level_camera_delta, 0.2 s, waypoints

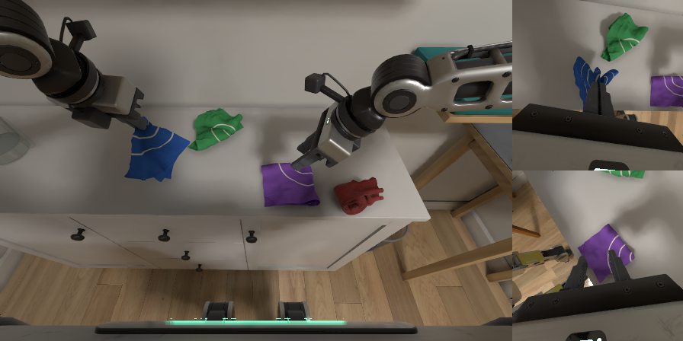R 95 344 284, -44 88 17, 37 0 93, 40. L -233 282 319, 8 91 42, 99 -1 -17, 2. Base. Head 0 54. Camera 1285, 0 81 58, 100 0 0

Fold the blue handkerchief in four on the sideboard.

R500500500 L468497503502508500501
